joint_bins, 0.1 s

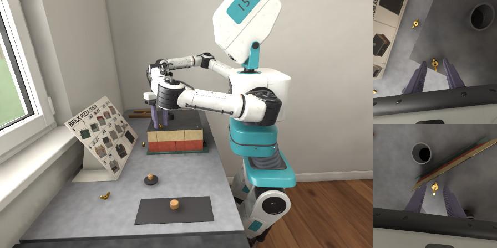R joints 117 42 -113 85 -70 88 158, 517 -264 152, 0 0 -100, -87 50 0, 44. L joints 101 11 -86 80 99 -98 -155, 474 8 152, 0 0 -100, -71 -71 0, 44. Torso joints 355. Base. Camera 211 901 521, 14 -92 -37, -99 -14 -3

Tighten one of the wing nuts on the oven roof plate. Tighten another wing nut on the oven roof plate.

128 128 128 128 128 128 124 88 128 128 128 128 128 128 131 87 128 128 128 128
